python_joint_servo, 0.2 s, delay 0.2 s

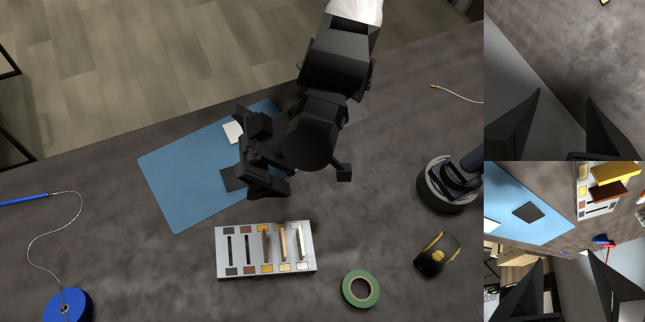R joints 42 -7 114 47 127 58, 347 -138 132, 66 -21 -72, 39 92 9, 72. L joints -17 -18 122 49 74 102, 372 302 154, 48 -14 -86, -81 -45 -38, 75. Camera 483 92 714, -21 -40 -89, -89 45 0
right.servo_j([0.735, -0.119, 1.990, 0.819, 2.213, 1.015])
right.gripper.move(0.072)
left.servo_j([-0.293, -0.309, 2.134, 0.861, 1.294, 1.779])
left.gripper.move(0.075)

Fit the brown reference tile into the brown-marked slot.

right.servo_j([1.042, 0.207, 1.707, 0.969, 2.484, 1.300])
